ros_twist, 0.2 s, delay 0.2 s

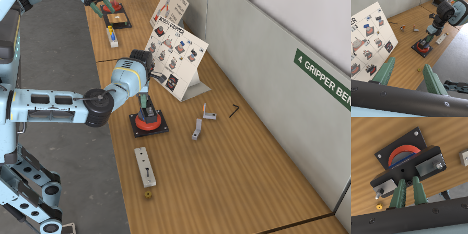R 541 -4 119, 0 1 -100, -28 -96 -1, 16. L 466 393 370, 44 -69 -57, -84 -54 0, 60. Base. Camera 346 -1103 938, 23 75 -63, 96 -29 1

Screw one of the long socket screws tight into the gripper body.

right_twist: {linear: {x: 0.000, y: 0.000, z: 0.002}, angular: {x: -0.01, y: 0.00, z: 2.06}}
right_gripper: {position: 0.016}
left_twist: {linear: {x: 0.000, y: 0.000, z: 0.000}, angular: {x: 0.00, y: 0.00, z: 0.00}}
left_gripper: {position: 0.060}
cmd_vel: {linear: {x: 0.000, y: 0.000}, angular: {z: 0.00}}
